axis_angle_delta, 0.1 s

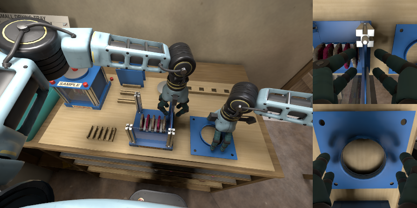R 394 -195 932, -1 0 -100, -100 -1 1, 112, tips 19 -64 131, 19 64 131, -19 64 131, -19 -64 131. L 431 -14 1010, -1 0 -100, -1 -100 0, 28, tips 19 22 131, 19 -22 131, -19 -22 131, -19 22 131. Base. Head 7 54. Camera 127 8 1458, 58 7 -81, 13 -99 0

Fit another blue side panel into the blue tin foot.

right position: 0.0 0.0 0.0; index: 0.0 0.1 0.0; middle: 0.0 0.0 0.0; ring: 0.0 0.0 0.0
left position: 0.0 0.0 0.1; gripper: 2.8; thumb: 0.0 0.0 0.0; index: 0.0 0.0 0.0; middle: 0.0 0.0 0.0; ring: 0.0 0.0 0.0
base: 0.0 0.0 0.0
